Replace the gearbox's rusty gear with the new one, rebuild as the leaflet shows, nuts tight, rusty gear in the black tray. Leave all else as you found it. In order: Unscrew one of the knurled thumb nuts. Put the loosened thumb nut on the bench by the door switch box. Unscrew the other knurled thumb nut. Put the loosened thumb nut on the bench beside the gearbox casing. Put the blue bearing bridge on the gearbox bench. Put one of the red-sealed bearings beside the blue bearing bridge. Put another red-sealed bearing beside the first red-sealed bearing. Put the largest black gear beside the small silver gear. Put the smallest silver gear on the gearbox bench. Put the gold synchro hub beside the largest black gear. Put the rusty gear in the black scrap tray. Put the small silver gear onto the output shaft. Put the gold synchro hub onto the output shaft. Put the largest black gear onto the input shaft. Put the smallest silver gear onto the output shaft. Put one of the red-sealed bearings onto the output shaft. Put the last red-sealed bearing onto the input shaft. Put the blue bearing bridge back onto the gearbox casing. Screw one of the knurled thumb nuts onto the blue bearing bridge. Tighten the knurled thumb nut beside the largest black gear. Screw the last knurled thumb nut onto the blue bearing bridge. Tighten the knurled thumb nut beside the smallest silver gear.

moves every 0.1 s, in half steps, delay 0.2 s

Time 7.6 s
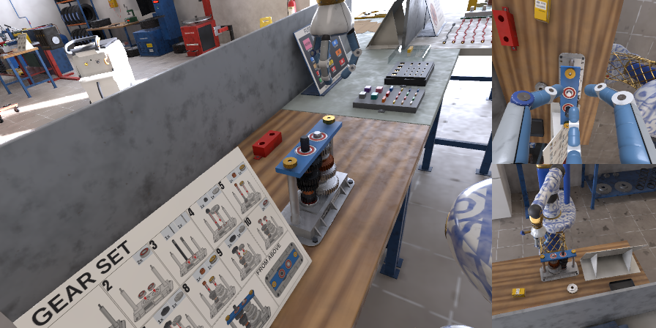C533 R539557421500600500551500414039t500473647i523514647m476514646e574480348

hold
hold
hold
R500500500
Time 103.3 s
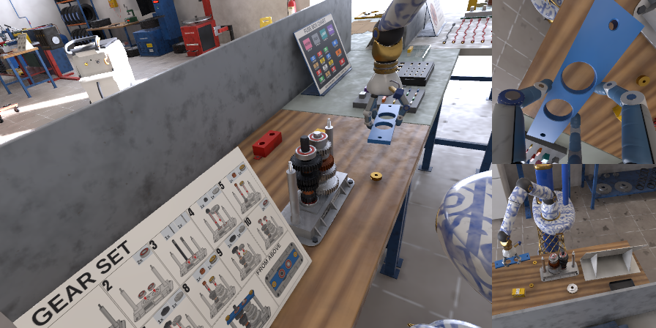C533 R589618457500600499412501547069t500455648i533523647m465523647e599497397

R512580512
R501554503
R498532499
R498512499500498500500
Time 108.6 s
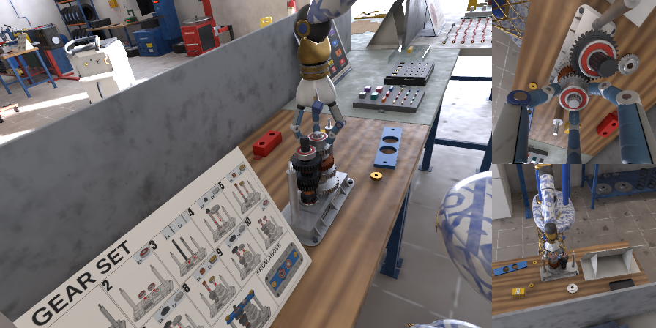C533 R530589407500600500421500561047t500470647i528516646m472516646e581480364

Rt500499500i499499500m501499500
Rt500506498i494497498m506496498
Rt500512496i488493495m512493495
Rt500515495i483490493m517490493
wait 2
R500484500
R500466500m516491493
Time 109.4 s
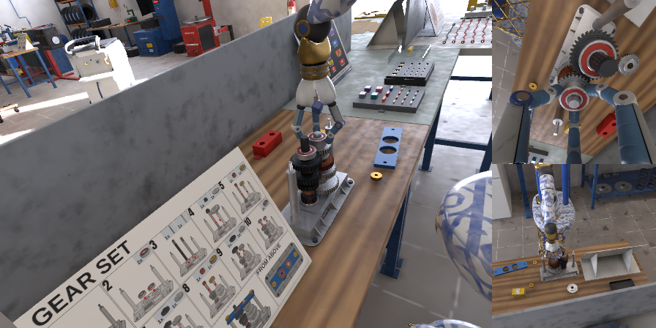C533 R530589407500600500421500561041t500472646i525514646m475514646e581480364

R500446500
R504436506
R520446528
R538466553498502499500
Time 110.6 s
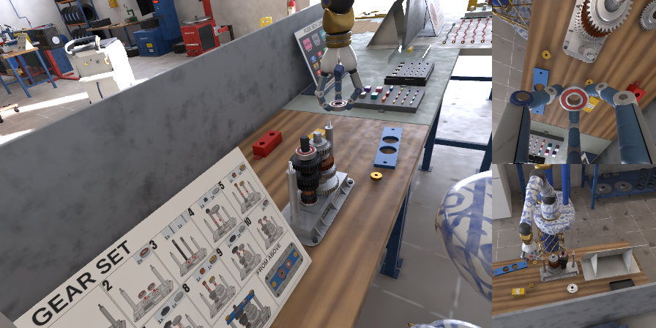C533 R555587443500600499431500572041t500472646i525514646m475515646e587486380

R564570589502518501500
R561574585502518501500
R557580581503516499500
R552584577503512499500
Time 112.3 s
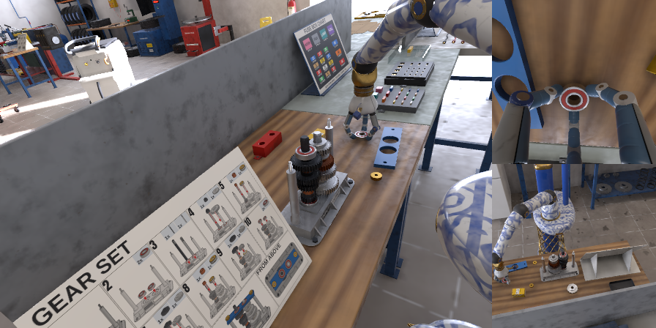C533 R580634480500600500449500586042t500472646i524515646m474515646e593527412

R500482500t500498500i501501500m499501500
R501466498t500498500i501501500m498501500
R495438491500496500500t500494500i505503500m495502500
R486416481500494500500t500492500i507503500m494503500
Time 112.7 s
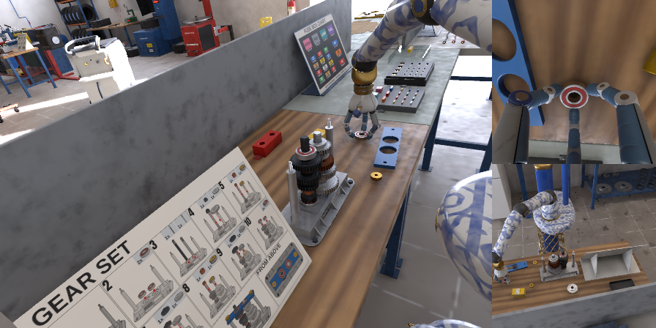C533 R580630479500600500449500586046t500469647i526516646m473516647e593524411

R473404462498490499500i506503500
R460402446498486499500
R452408434498482499500
R447414425497476501500m499500500
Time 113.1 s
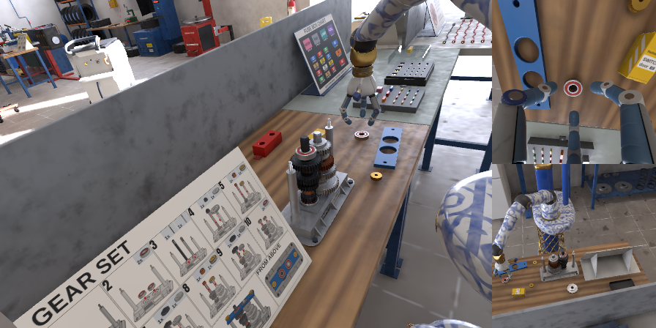C533 R573609470500600501441499581061t500461647i533519646m467519647e591508403

R442420418497470501500
R440426416498464499500
R438432412498458499500
R438436412496454498500
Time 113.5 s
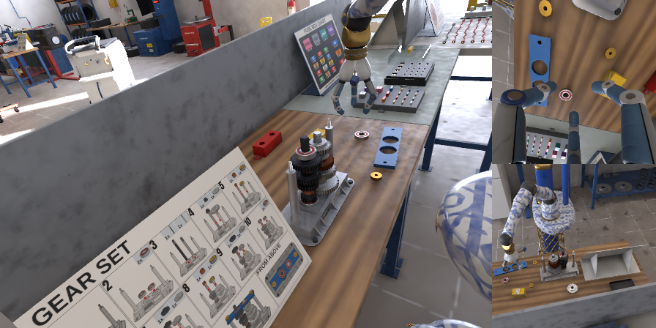C533 R563594455500600501427499568061t500461647i533519646m467519647e590492389

R435440409496450498500
R435444409498448499500
R432448405498450499500
R431452403498452499500
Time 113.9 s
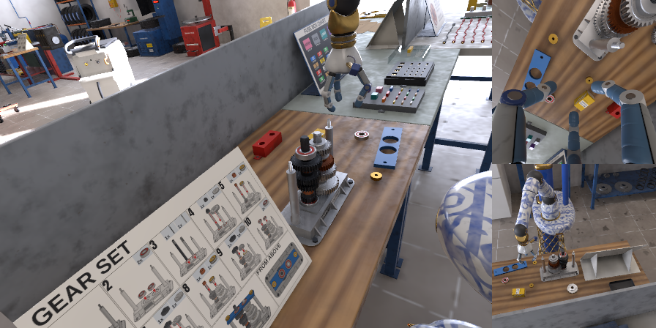C533 R550582437500600501408500539061t500461647i533519646m466519647e590482375

R431460403498458499500
R430468400497462501500
R426480399497468501500
R427494401498474499500
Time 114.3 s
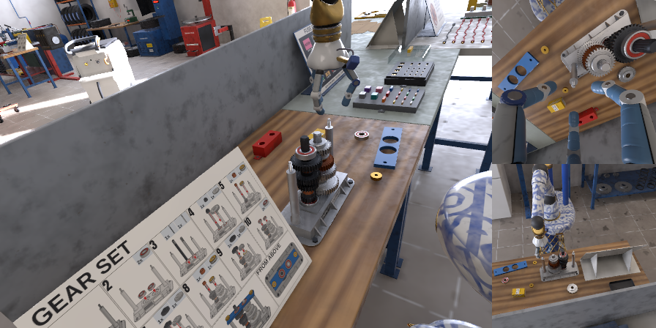C533 R536573416500600501400500508061t500461647i533519646m466519647e590476364

R437518410498482499500
R446542422498486499500
R465560450497490501500
R481568474499494502500
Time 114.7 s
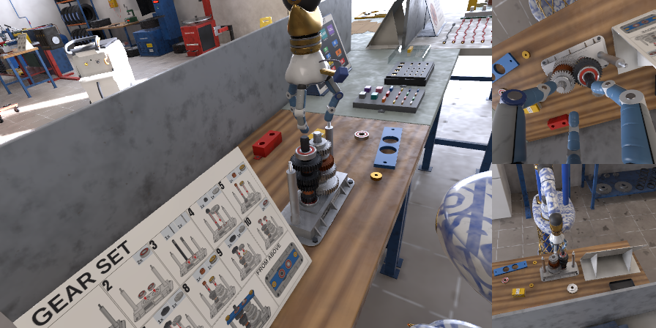C533 R523576396501600501400501493061t500461647i533519646m466519647e585477360

R495556491
R499540497
R502520501
hold
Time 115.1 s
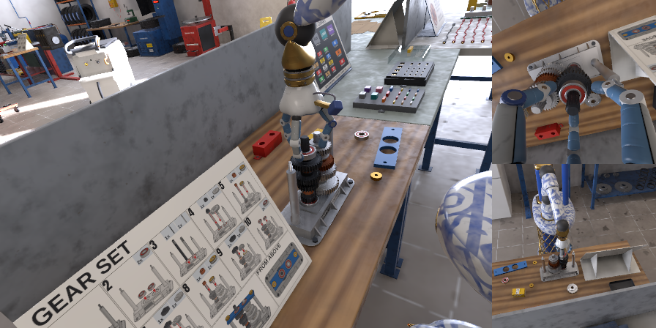C533 R520588393500600500400500490061t500461647i533520646m466519647e580480362

hold
hold
Rt500503500i498499500m503499500
Rt500505500i496497500m505498500
Rt500505500
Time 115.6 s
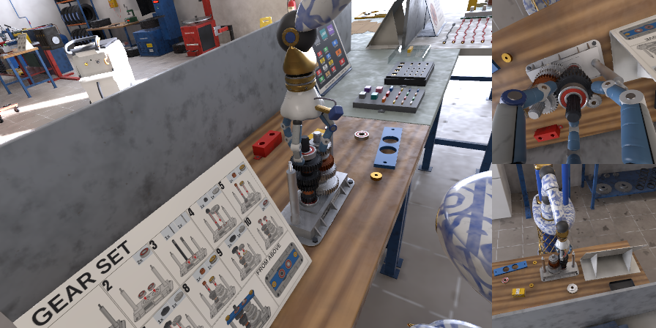C533 R520589393500600500400500490060t500462647i533519646m467519647e580480363

Rt500505500i496497500m504497500
Rt500505500i496498500m504497500
Rt500505500i496498500m504497500
Rt500505500i496498500m504498500
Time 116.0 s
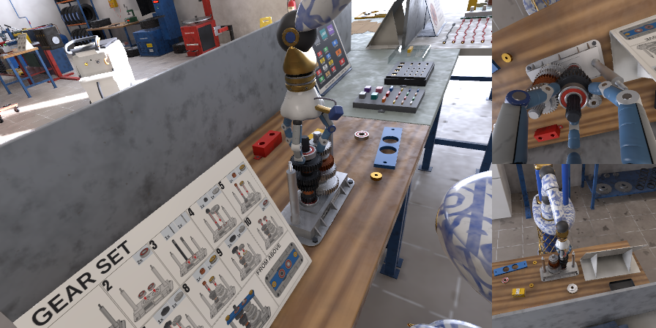C533 R520589393500600500400500490048t500469647i528516646m472516647e580480363

Rt500500499i496498500m501500500
Rt500499500i499499500
Rt500506498i494497498m507495497
Rt500512497i489494496m514492495
Rt500516495i484491493m518489493
hold
Rm516489493
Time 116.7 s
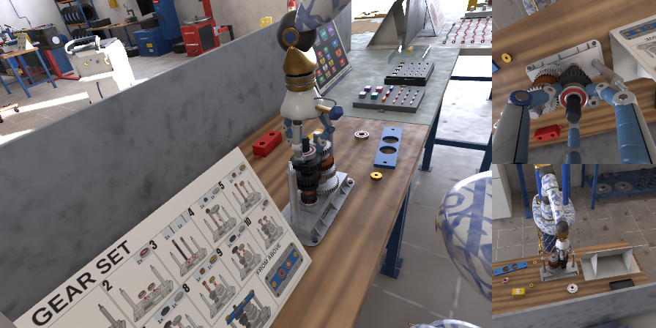C533 R520589393500600500400500490041t500472647i525514646m475515646e580480363

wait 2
R500484500
R500466500
R500446500
R500432500
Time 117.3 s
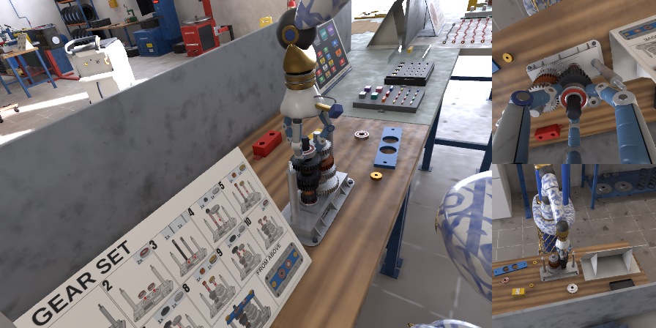C533 R520586393500600500400500490041t500472647i524514646m475515647e581479362

R502428505
R507434514
R524454541498502499500
R542476570498504499500m516488492
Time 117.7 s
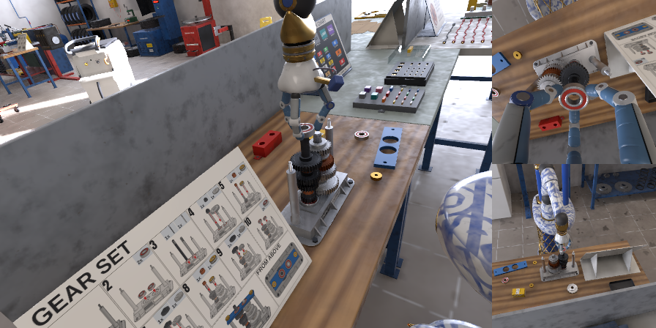C533 R521572394500600500400500490041t500472647i524514646m475515647e586476358

R554504593500506500500
R558524603500510500500
R562538605501514498500
R562548605501516498500
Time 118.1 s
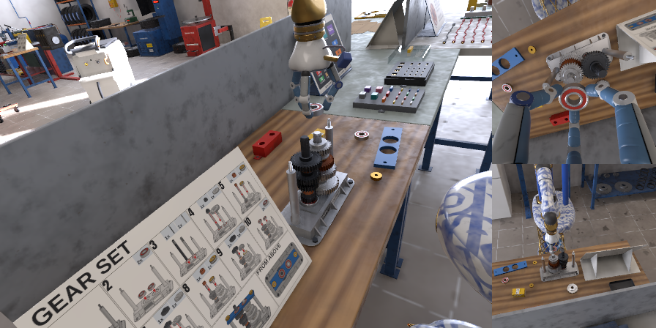C533 R531571412500600499400500495041t500472647i524514646m475515646e589477364

R559556600502518501500
R558562599502522501500
R555568595503524499500
R554574593503524499500
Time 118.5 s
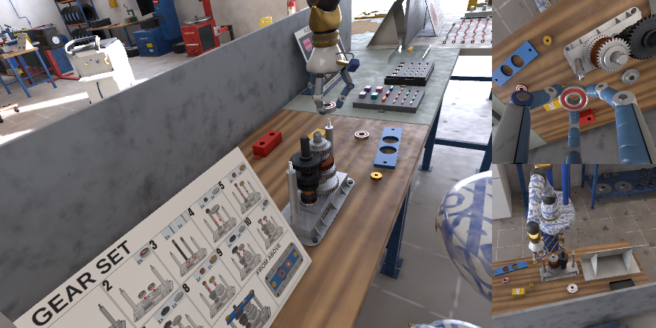C533 R543582433500600499400500508041t500472647i524514646m475515646e588483377

R553578588502522501500
R551584585502520501500
R545590578502516501500
R542598570503514499500m515487493
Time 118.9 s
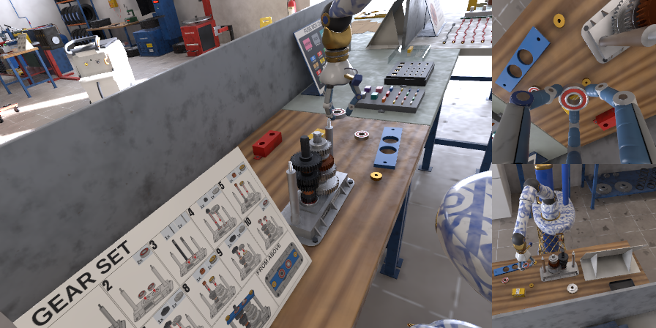C533 R554599453500600499403500524041t500472647i524514646m475515646e587495391

R536604559503510499500
R527610549502508501500
R515598530502506501500
R507584514
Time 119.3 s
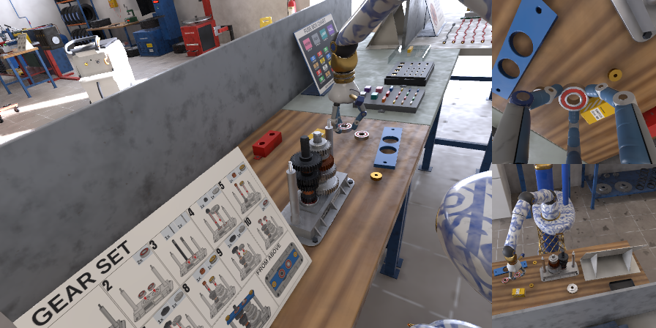C533 R561620466500600499405501532041t500472647i524514646m475514647e587512404

R501554503
R500532500
R498514499
R498504499
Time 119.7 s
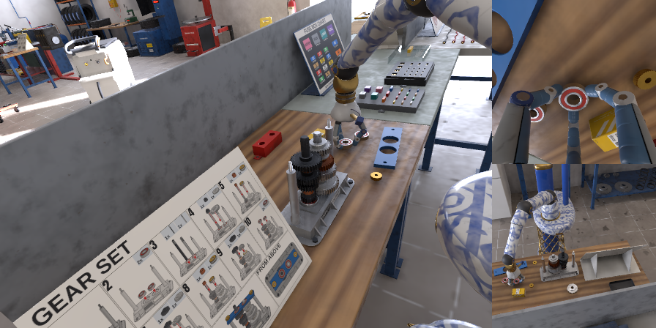C533 R563634468500600499406500533041t500472647i524514646m475514647e587521408

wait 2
Rt500507498i493495497m508494497
Rt500501500i499500500m501500500
R498498499t500499500i501500500m499500500
R500496500t500499500i501501500m499501500
R500484500t500498500i502501500m499501500
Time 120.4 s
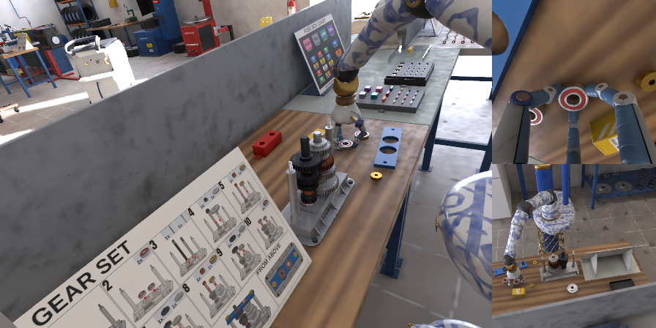C533 R563634468500600500406500533044t500470647i525515646m473515647e587521408

R499466497t500498500i502501500m498501500
R495438491t500491499i507504500m493504500
R490414483t500487499i512507500m489507500
R480402465t500484499i515508500m486508499
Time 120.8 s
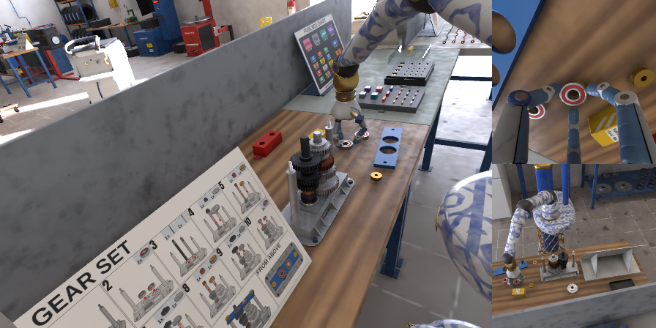C533 R562627467500600500406500533051t500466647i528517646m470516647e587516406

R470398448500502500500m490506500
R460404435
R456408425
R452416419498502499500
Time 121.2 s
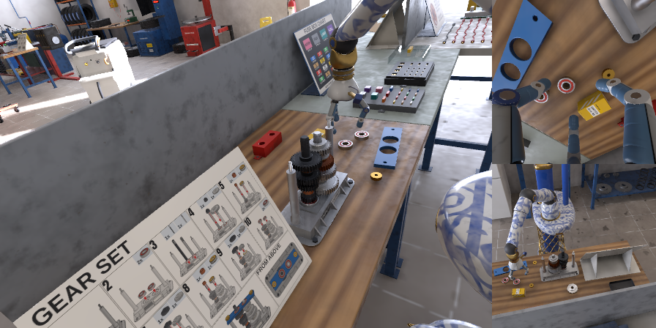C533 R556606457500600501406499534081t500451646i542524646m458524647e587499395

R449422415
R447428410498502499500
R446432407
R444438406497502501500
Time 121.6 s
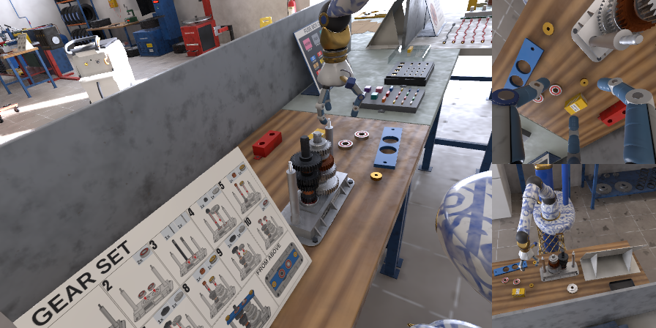C533 R546589439500600501406500535083t500450646i542524646m457524647e586486380

R442444401496502500500
R439454398498502499500
R438464395498502499500
R437480394
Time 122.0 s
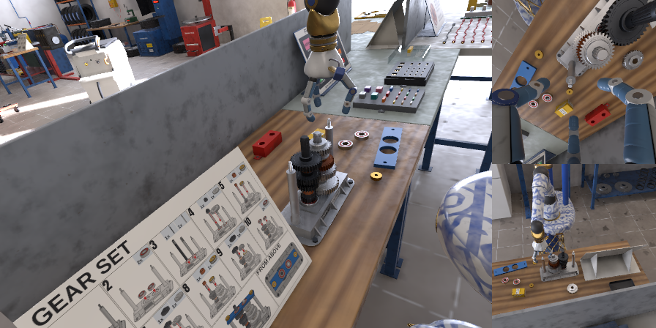C533 R535578419500600501407500536083t500450646i542524646m457524647e586479366

R439500398
R451534416
R465560439
R480572465
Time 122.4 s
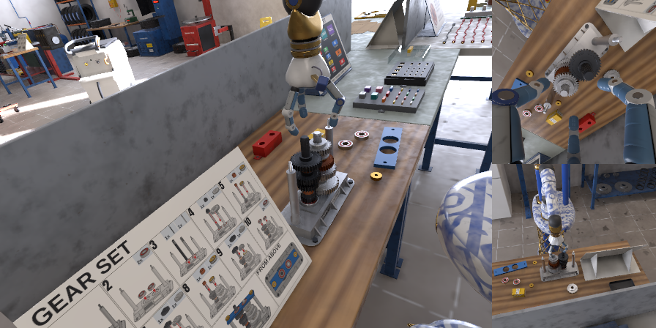C533 R523578398500600501407500537083t500450646i542524646m457524647e583477359

R491570485
R499558497
R500540500
R502520501
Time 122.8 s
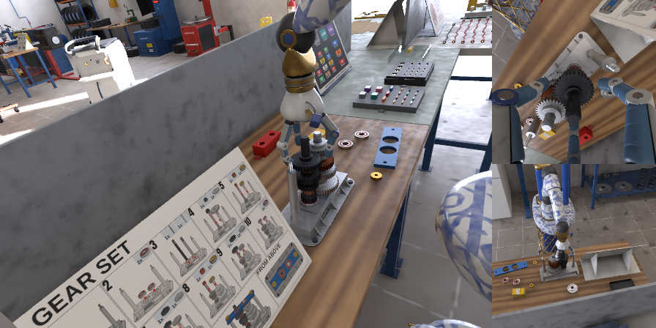C533 R520592393500600500407501537083t500450646i542524646m457524647e577481361

R502506501500502500500
hold
R500498500
hold
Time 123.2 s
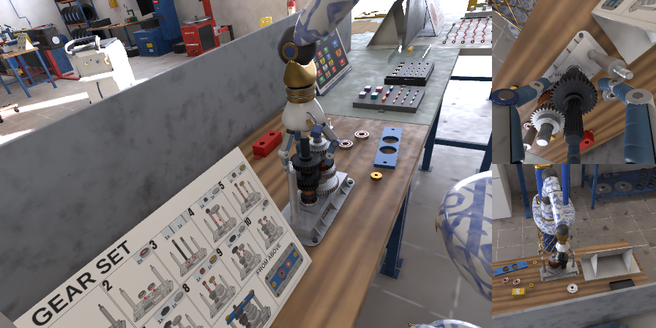C533 R520595393500600500407500538083t500450646i542524646m457524647e576482362

hold
R500500500t500505501i496497501m504498500
hold
Rt500505500i496498500m504498500
Rt500505500i495498500m505498500
